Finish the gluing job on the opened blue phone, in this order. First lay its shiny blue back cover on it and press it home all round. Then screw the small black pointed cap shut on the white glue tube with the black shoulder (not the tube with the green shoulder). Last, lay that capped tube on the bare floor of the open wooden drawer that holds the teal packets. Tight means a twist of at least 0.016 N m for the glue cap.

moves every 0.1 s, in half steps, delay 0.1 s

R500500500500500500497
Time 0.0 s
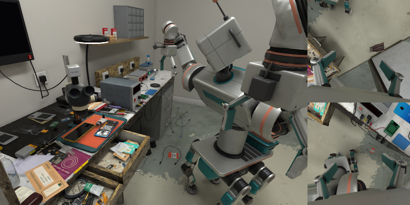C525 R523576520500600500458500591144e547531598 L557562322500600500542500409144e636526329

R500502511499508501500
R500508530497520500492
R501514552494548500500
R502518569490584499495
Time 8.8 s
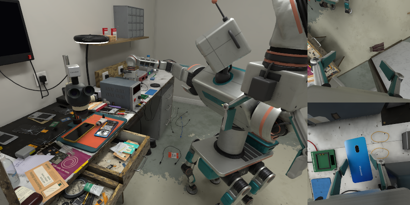C525 R452636583493597475404500526074e538587614 L557562322500600500542500409144e636527329

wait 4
R500496500
R500492500
R500488500
R500484500
R500482500
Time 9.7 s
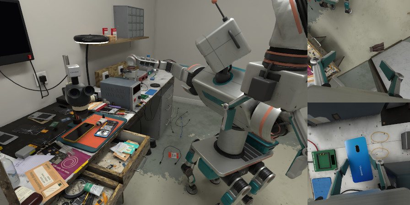C525 R452635583493597475404500526074e538587614 L557562322500600500542500409144e636527329

R500484500
R500488500
hold
hold
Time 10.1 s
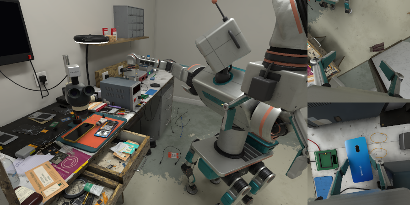C525 R452633583493597475404500526074e538586614 L557562322500600500542500409144e636527329

hold
R510484493
R523468483500498500500
R547446470500494500500
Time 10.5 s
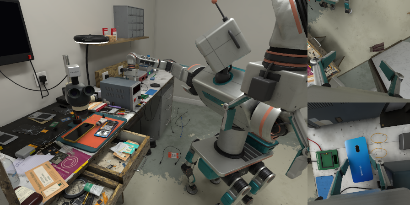C525 R453631582493597475403500526074e538586614 L557562322500600500542500409144e636527329

R566434457500494500500
R587432447500494500500
R602440439500494500500e546510515
R616456435
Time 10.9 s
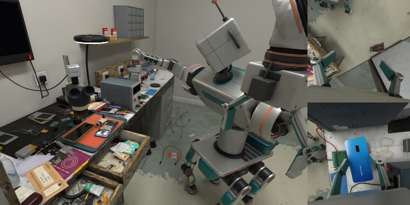C525 R465620575493597475403499523074e545587616 L557562322500600500542500409144e636527329

R623472434
R627484429498498496500
R627490426e557524512
R622492420e544526508
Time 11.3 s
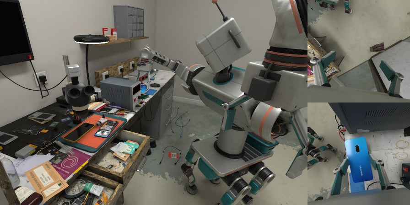C525 R485616563493597475402499522074e555590619 L557562322500600500542500409144e636527329

R615494410e524524503
R597494394e489518498
R577494381e453508492
R551494368
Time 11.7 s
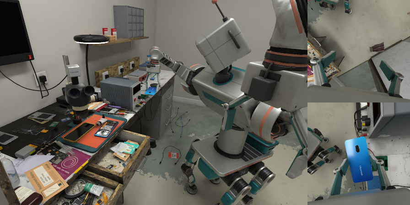C525 R502615548494597475402499522074e555593618 L557562322500600500542500409144e636527329

R526494362
R504496357
R487496355
R472496355
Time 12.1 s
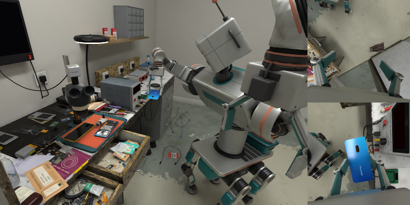C525 R504614525494597476402500522074e535586613 L557562322500600500542500409144e636527329

R464496356
R456496359
R450498359
R443500361
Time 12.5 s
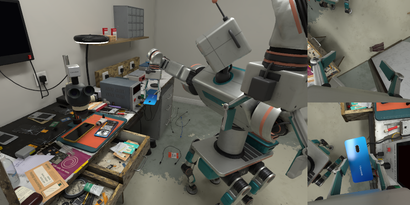C525 R498614506495597476402500522074e518578602 L557562322500600500542500409144e636527329

R435502364
R426506370
R419508375
R410512382
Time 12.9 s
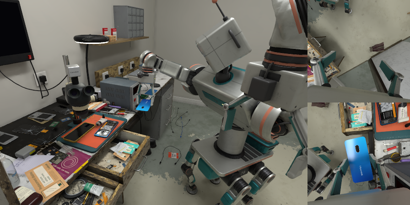C525 R486614482496597476402501521074e497572579 L557562322500600500542500409144e636527329

R400516390
R391520400
R384524407
R383528412
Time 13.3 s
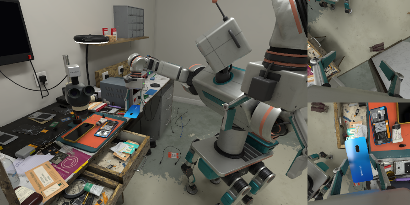C525 R470617465496597475402501521074e488571562 L557562322500600500542500409144e636527329

R384532413
R397540414
R413546417
R436546428
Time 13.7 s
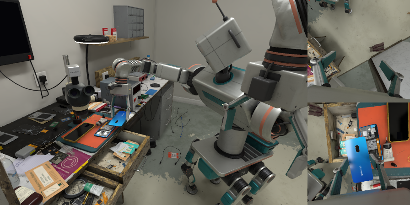C525 R455621453496597475402502521074e484573550 L557562322500600500542500409144e636527329

R458542442
R477528463
hold
hold
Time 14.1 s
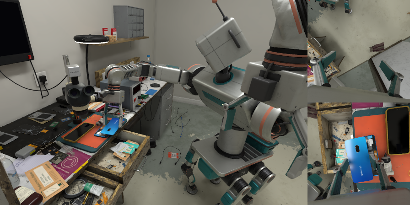C525 R448628444496597475402501521074e482576538 L557562322500600500542500409144e636527329

R497502497500500503500
hold
hold
R497500500
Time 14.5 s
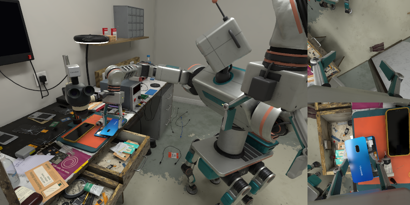C525 R448628444495597475402500521074e482576538 L557562322500600500542500409144e636527329

R493500502
R489502503
R486504503
R486504503
R486504503
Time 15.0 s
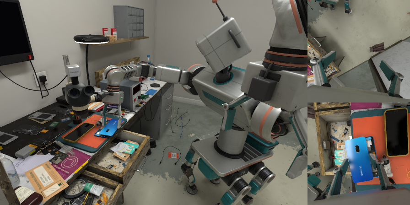C525 R446628444495597475402500521074e482576538 L557562322500600500542500409144e636527329

R486502503499502501500
R486502503
R486502503
R486504503
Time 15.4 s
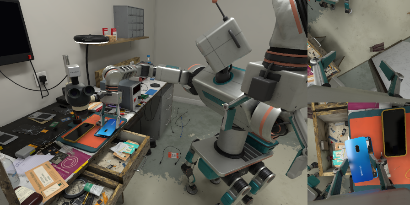C525 R444629445494597475402500522074e482577538 L557562322500600500542500409144e636527329

R486504503
R486504503
R486504503
R486504503
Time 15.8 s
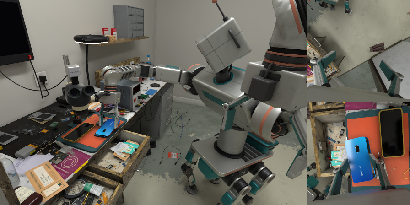C525 R442629445494596474402500522074e482577537 L557562322500600500542500409144e636527329

R489506503e499494499
R492506503
R493506502
R496506502
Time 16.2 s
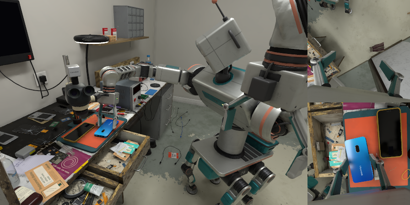C525 R440630446494597475402500522074e481576537 L557562322500600500542500409144e636527329

R499508501
R500510500
hold
hold
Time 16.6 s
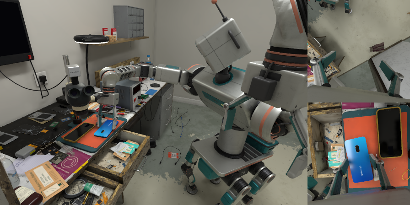C525 R440631446494596474402500522074e481577537 L557562322500600500542500409144e636527329

R500500500
hold
hold
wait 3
R500500500501500501506
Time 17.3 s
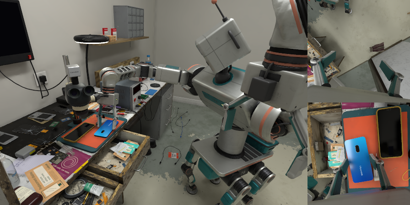C525 R440631446494596474402500522074e481577537 L557562322500600500542500409144e636527329

hold
hold
hold
hold
hold
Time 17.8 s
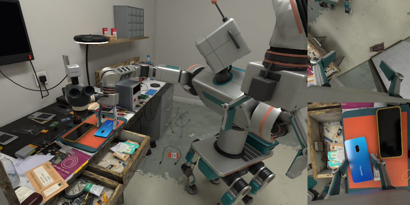C525 R440631446493597475402499522080e481577537 L557562322500600500542500409144e636527329

R500498500
R500494500
R500490500
R500488500
R500490500
hold
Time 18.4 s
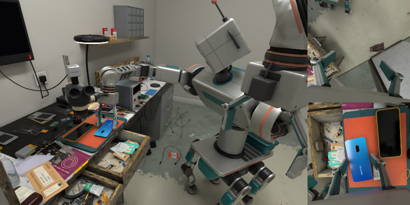C525 R440630446493597475402499522080e482576537 L557562322500600500542500409144e636527329

hold
hold
R499498499500500500468
hold
hold
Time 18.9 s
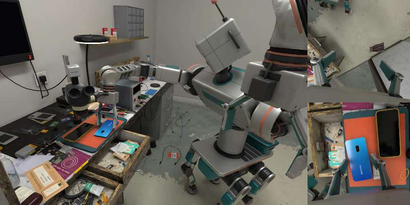C525 R439629446494597475402499522077e482575537 L557562322500600500542500409144e636527329

hold
hold
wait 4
L503500497499502501500
L507502493499506504500
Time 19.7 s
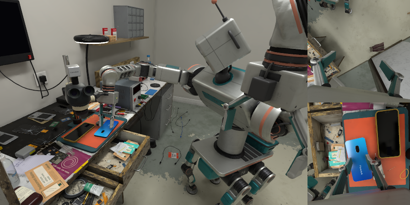C525 R439629446494597475402499522048e482575537 L557562322500600500542500409144e636527329

L511502485497512506500e525502499
L516504479496518510500e537502501
L520506475493522513500e550504502
L523510472492528517500e559510500
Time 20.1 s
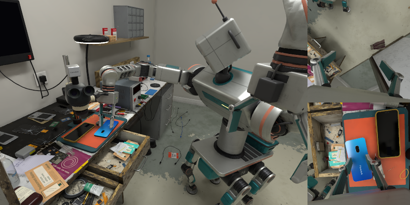C525 R439629446494597475402499522048e482575537 L560562320495600498534500406144e641528329

L523514469492534520500e568518497
L521518471493540523500e573524497
L519522474491544527500e578532495
L512526481490546529500e580540495
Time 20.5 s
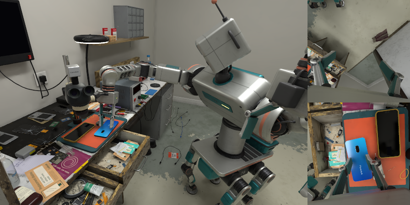C525 R439629446494597475402499522048e482575537 L563565315482598496513498401144e653531328

L505530491490550532500e582548494
L496530502492552536500e578554492
L488530513490554540500e573560491
L478528524492554541500e566564490
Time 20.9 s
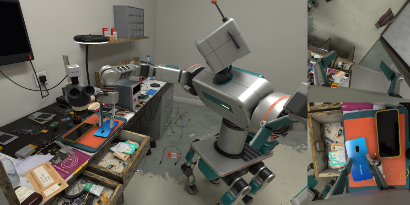C525 R439629446494597475402499522048e482575537 L563570314462593499485493401144e666540327

L471524538491554543500e559568489
L464518548492552544500e549570488
L460512558492548544500e539568487
L459506563492546544500e529566486
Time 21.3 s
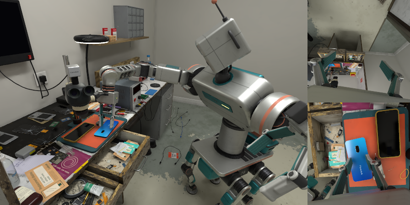C525 R439629446494597475402499522048e482575537 L559573320444583507463483409144e673548326

R500500500 L460500567492542541500e522562485
L463496567493538540500e516558485
L467492562494532536500e509550487
L473492556497528530500e505542488
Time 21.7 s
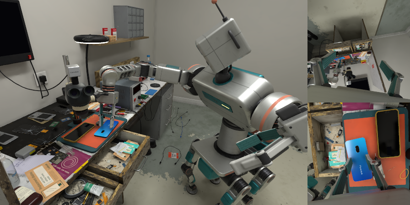C525 R439629446493597475402499522048e482575537 L552573331428567519447466422144e677560323

L478492548497522524500
L485492535497516519500
L490492523
L495496512
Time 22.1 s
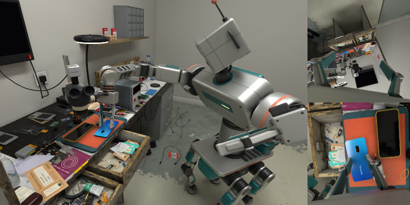C525 R440629446493597475402499522048e482575537 L549572338423559526444459428144e678564322

L497500506500502503500
hold
hold
hold
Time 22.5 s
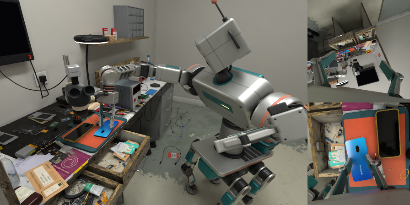C525 R439629446494597475402499522048e482575537 L549572339423558526444458429144e678565321

L499502501
R500500494499500499500 L492512506497504503500
R500502489499498499500 L482524516493508507500
R500508489 L469540528485516513500
R500514492 L456552539480520519500
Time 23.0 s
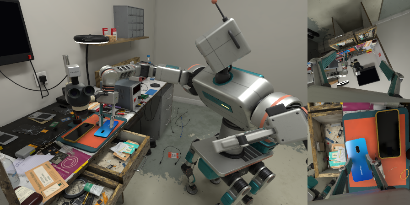C525 R439629445494597475402500522048e481576536 L547574340422557527443455431144e676567320

R500516497 L445558548476524524500
R499516499 L439558555473526524500
R500514500 L435550557473528524500
L432538557473528524500e389646450
